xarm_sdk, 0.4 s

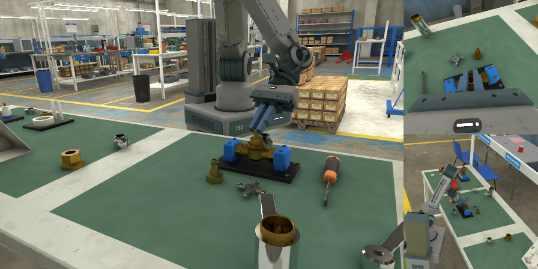R 457 -250 107, 17 -74 -65, -98 -22 -1, 10. Base. Camera 964 -731 325, -80 51 -32, 54 84 -4
arm.set_servo_cartesian([456.8, -249.9, 106.8, -179.5, -49.8, -77.7])
arm.set_gripper_position(80)
base.move(0.0, 0.0, 0.0)

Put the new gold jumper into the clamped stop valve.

arm.set_servo_cartesian([456.9, -250.1, 97.4, -179.7, -49.7, -77.6])
arm.set_gripper_position(0)
base.move(-0.2, 0.0, 0.0)
